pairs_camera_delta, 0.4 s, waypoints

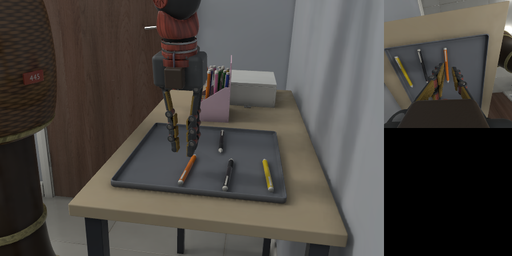R -17 28 731, 3 90 42, -97 -8 23, 21. Base. Camera 347, 2 -94 -34

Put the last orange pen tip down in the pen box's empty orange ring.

position x=-1 y=+26 z=-34 rotation rx=-4.6 ry=-3.0 rz=+2.2 | base forward=+0 left=+0 turn_left=+0.0
